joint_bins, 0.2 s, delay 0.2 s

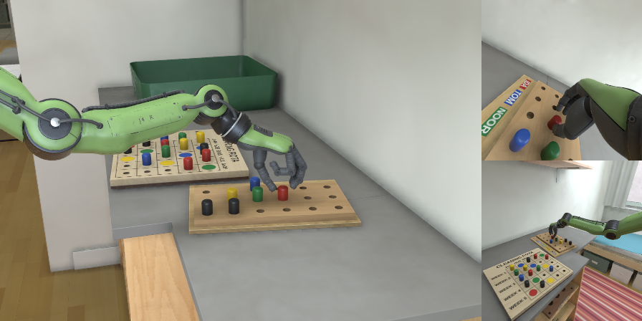R joints 35 36 57 -55 39, 621 -577 861, 14 -17 -97, 62 -75 22, 26, tips 15 26 125, 24 67 125, 6 68 125, -10 40 66. Torso joints 680. Base. Camera -211 -1211 1299, 70 63 -35, 66 -75 -1

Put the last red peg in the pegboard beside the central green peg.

128 128 127 129 128 41 128 129 128 128 128 128 128 128 128 128 128 128 128 128 128 128
